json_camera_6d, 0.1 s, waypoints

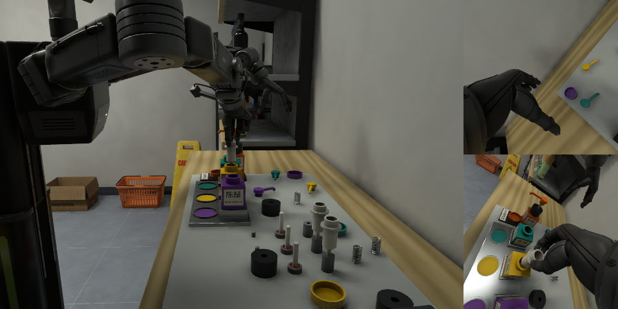R -1 -34 873, -6 97 24, 36 -21 91, 19, tips 13 22 105, 20 53 105, 5 53 104, -8 36 47, -18 35 43. L 145 -147 1128, 0 97 24, -98 -4 18, 81, tips 13 10 103, 18 -89 104, 3 -90 105, -11 -90 102, -24 -88 86. Base. Camera 1217, 0 -97 -24
{"right": {"position": [-0.001, -0.034, 0.873], "rotation": [-0.933, -0.138, 0.332, 0.355, -0.206, 0.912], "gripper": 0.019, "thumb": [0.013, 0.022, 0.105], "index": [0.020, 0.053, 0.105], "middle": [0.005, 0.053, 0.104], "ring": [-0.008, 0.036, 0.047], "little": [-0.018, 0.035, 0.043]}, "left": {"position": [0.145, -0.147, 1.128], "rotation": [-0.187, 0.237, -0.953, -0.982, -0.045, 0.181], "gripper": 0.081, "thumb": [0.013, 0.010, 0.103], "index": [0.018, -0.089, 0.104], "middle": [0.003, -0.090, 0.105], "ring": [-0.011, -0.090, 0.102], "little": [-0.024, -0.088, 0.086]}, "base": [0.000, 0.000, 0.000]}

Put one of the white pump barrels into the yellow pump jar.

{"right": {"position": [-0.002, -0.021, 0.875], "rotation": [-0.933, -0.136, 0.333, 0.356, -0.207, 0.911], "gripper": 0.004, "thumb": [0.014, 0.031, 0.102], "index": [0.019, 0.047, 0.104], "middle": [0.005, 0.050, 0.103], "ring": [-0.009, 0.036, 0.047], "little": [-0.018, 0.034, 0.044]}, "left": {"position": [0.144, -0.147, 1.127], "rotation": [-0.187, 0.237, -0.953, -0.982, -0.045, 0.181], "gripper": 0.081, "thumb": [0.013, 0.010, 0.103], "index": [0.018, -0.089, 0.104], "middle": [0.003, -0.090, 0.105], "ring": [-0.011, -0.090, 0.102], "little": [-0.024, -0.088, 0.086]}, "base": [0.000, 0.000, 0.000]}
